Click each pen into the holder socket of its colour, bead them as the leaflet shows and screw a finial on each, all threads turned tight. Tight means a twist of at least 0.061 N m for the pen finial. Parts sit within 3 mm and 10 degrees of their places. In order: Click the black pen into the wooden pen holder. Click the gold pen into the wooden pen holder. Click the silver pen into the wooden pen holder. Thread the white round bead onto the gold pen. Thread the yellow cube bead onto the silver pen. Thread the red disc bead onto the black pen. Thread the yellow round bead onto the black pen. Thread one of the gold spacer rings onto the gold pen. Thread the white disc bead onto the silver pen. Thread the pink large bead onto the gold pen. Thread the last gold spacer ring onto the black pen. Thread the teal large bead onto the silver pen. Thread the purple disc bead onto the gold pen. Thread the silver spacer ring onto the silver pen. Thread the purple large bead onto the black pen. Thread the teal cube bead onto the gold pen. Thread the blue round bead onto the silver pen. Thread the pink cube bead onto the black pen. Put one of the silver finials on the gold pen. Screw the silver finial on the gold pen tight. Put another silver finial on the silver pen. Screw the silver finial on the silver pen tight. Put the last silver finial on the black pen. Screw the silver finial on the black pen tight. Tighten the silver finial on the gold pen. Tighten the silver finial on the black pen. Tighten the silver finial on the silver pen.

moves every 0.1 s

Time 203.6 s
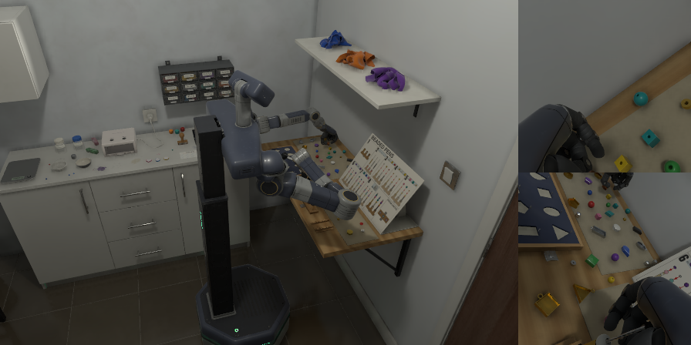C535 R557779627500600499555501584013t518526607i518566608m506543571r490541562l478540556e581738537 L599795746500600500405500468011t517472607i517434608m506457574r490460566l479461559e499749718

Rm500500503r500500502l500500502
Rm500500502r500500502
hold
Rr500500502l500500501
hold
Rr500499501
Rl501499501
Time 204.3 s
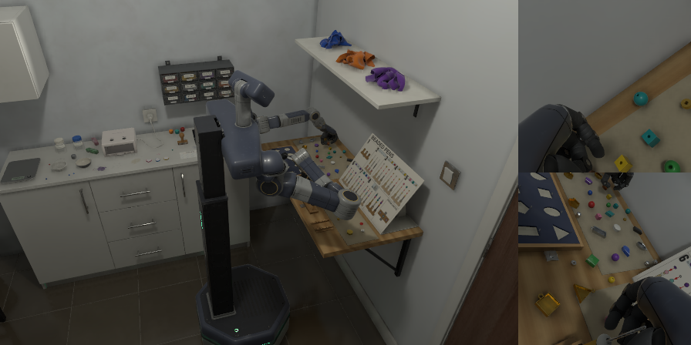C535 R556779627500600499555501584012t518527607i518566608m506543574r490540566l478540558e581738537 L599795746500600500405500468011t517472607i517434608m506457574r490460566l479461559e499749718

R499495499t499499500i499501500
R499487499
R500477498e504484501
R502466497
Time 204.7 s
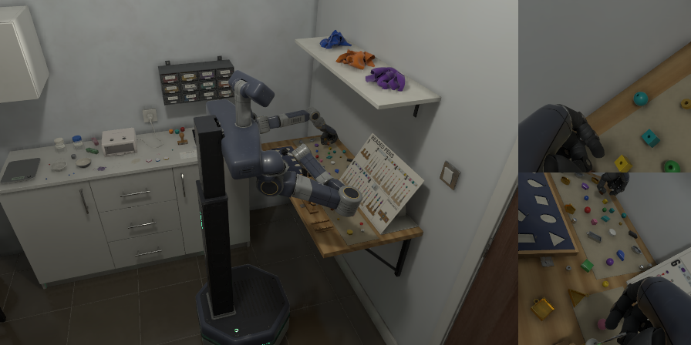C535 R557772626500600499555501584013t517527607i517567608m506543574r490540566l479539559e582735537 L599795746500600500405500468011t517472607i517434608m506457574r490460566l479461559e499749718

R510463491500496500500
R522470481500490500500
R533483473500485500500
R538498470500483500500
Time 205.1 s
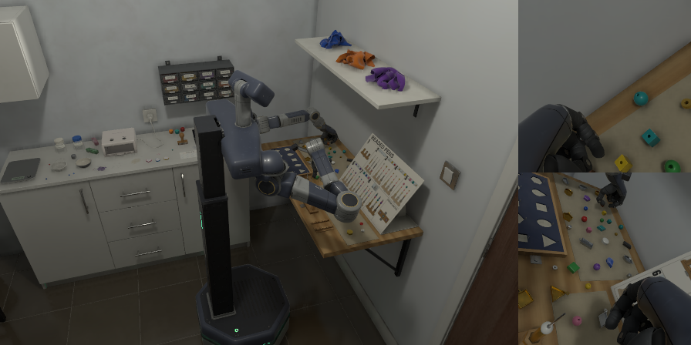C535 R568762618500600499540501592013t517527607i517567608m506543574r490540566l479539559e579731524 L599795746500600500405500468011t517472607i517434608m506457574r490460566l479461559e499749718

R538509470501482500500
R535515472501481500500
R533517474500481500500
R532519475500482499500
